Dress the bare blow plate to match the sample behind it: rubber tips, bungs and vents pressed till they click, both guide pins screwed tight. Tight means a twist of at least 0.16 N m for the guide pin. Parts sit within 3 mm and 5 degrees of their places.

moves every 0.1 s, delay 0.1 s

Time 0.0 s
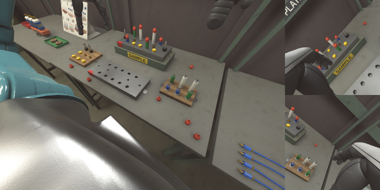C554 R527507291500600500565500576096t515488623i521606624m504606625e568475228 L452537359500600500434500424096t515512623i521394624m504394625e391538315 E541555

hold
R500498500 L500498500
R499494499e500497502 L499494499e501497502
R499488499e500492503 L499488499e502492502
R499482499e500487502 L500481499e501485502
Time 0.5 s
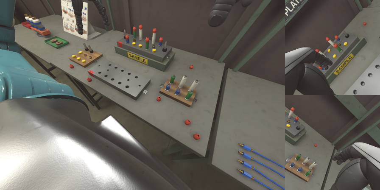C554 R527506291500600500565500576096t515488623i521606624m504606625e568476229 L452536360500600500434500424096t515512623i521394624m504394625e391539315 E541555

R499477499e499484501 L500477499e501480502
R500473499e497482500 L500473500500500500500e502477502
R500474500e497481499 L500474500e501477501
R500476500e497481499 L500476500e500477500
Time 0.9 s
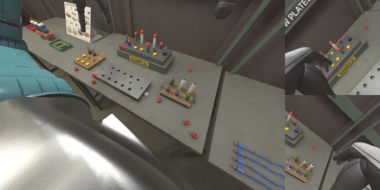C554 R530505293500600500566500576096t515488623i521606624m504606625e570478232 L454535362500600500434500424096t515512623i521394624m504394625e395539319 E541555

R500479500e498481498 L500479500e498478498
R500480500e498481498 L500480500e498479498
R500480500e498481498 L500479500e499478498
R500480500e498481499 L500479500e499479498
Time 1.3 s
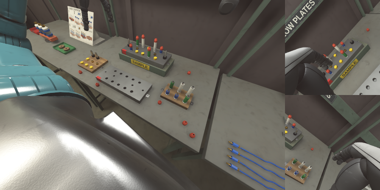C554 R532505296500600500566500576096t515488623i521606624m504606625e571479234 L456535364500600500435500424096t515512623i521394624m504394625e396539321 E541555

R500480500e499481499 L500480500e499478498
R500477501e498480499 L500478501e499476498
R500477501e498480499 L500478501e499476498
R500478500e498480498 L500477500e499476499
